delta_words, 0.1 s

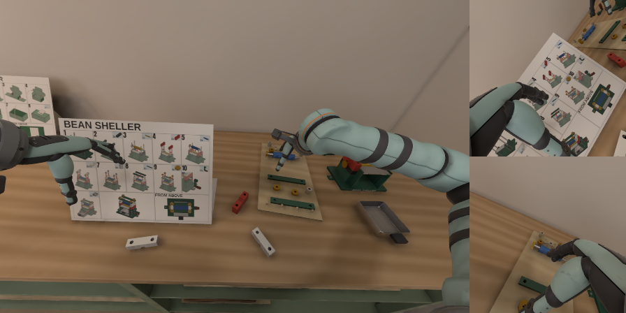R 162 317 390, -26 96 12, 37 -2 93, 81, tips 13 -11 103, 20 88 105, 5 89 105. L -253 233 210, 2 100 8, -27 8 -96, 81, tips 13 11 103, 21 -89 104, 5 -90 105. Base. Camera 475, 3 63 78, 100 -4 0

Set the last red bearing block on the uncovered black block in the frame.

R left 29 down 36 near 7 tipaway 3 cw 4 tipleft 8t500500500i500501500m500500500 L right 0 tipaway 0t500500500i500500500m500500500 B500500500
